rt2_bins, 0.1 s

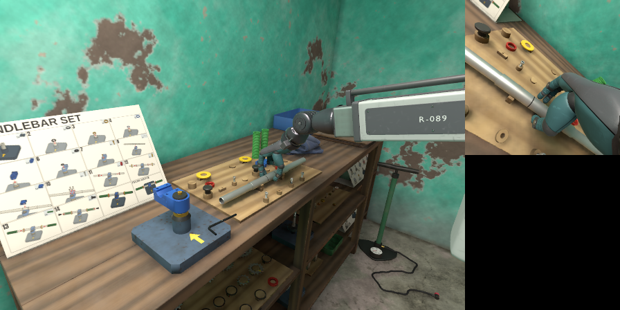R 648 113 41, 0 0 -100, 97 23 0, 35, tips 15 22 122, 24 73 123, 7 73 123, -9 31 78, -18 32 70. Base. Camera 16 683 433, 78 -52 -36, -55 -84 2

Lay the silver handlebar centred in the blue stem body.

0 127 127 127 128 128 128 158 128 128 128 128 128 128 128 128 128 128 128 128 128 128 128 128 128 128
